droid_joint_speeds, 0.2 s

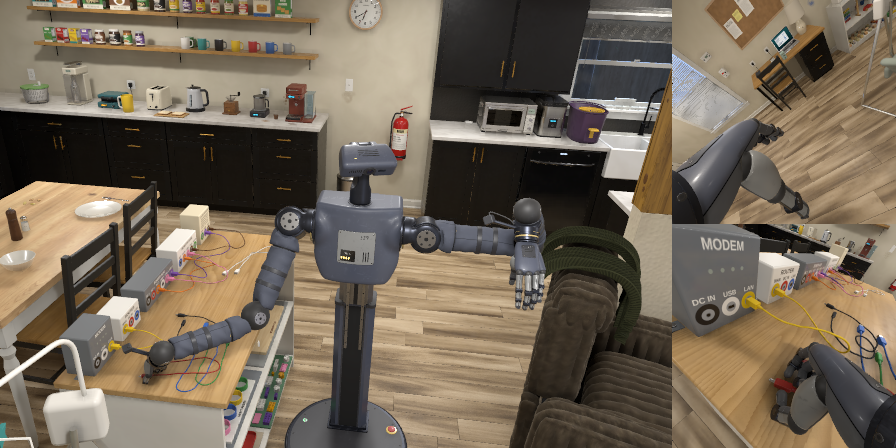R joints 33 13 53 59 -61 -88 122, 375 -657 -2, 10 -34 -93, -96 -27 0, 10, tips 18 29 106, 18 65 108, 7 44 72, -10 40 64, -22 40 57. L joints 8 88 34 111 90 -95 20, 410 452 472, 0 0 -100, -100 0 0, 96, tips 15 12 123, 21 -106 124, 4 -106 125, -13 -107 122, -28 -104 102. Torso joints 802. Base. Camera 1641 80 1198, -90 -9 -42, -11 99 4

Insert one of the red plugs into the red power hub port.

[-0.01, -0.07, -0.02, 0.23, -0.02, -0.11, -0.13, 0.90, 0.000, 0.000, 0.000, 0.000, 0.000, 0.000, 0.000, 0.000, 0.000, 0.000, 0.000, 0.000, -0.001, 0.000, 0.007, 0.00, 0.00, 0.00, 0.00, 0.00, 0.00, -0.01, 0.00, 0.000, 0.000, 0.000, 0.000, 0.000, 0.000, 0.000, 0.000, 0.000, 0.000, 0.000, 0.000, 0.000, 0.000, 0.000, 0.000, 0.000, 0.000, 0.00]
